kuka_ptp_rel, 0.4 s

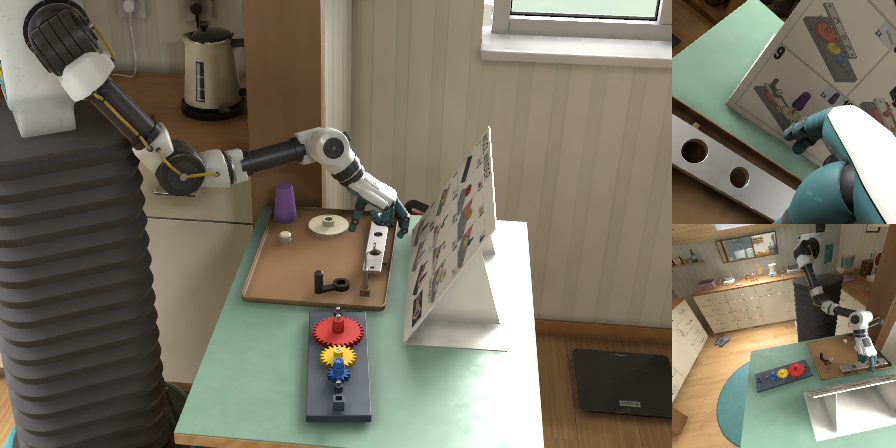R joints 28 6 68 -14 -64 32, 591 -334 51, 0 0 -100, 86 -51 0, 93, tips 15 -9 124, 21 103 125, 4 95 126, -10 40 66, -22 39 59. Torso joints 447. Base. Camera -223 -1996 1130, 34 80 -50, 92 -39 0

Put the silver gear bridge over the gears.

GRIP(89.4)
SET_thumb({thumb_x -0.1, thumb_y 8.7, thumb_z 0.7})
SET_index({index_x -0.2, index_y -8.4, index_z 1.0})
SET_middle({middle_x 0.1, middle_y -10.2, middle_z -0.1})
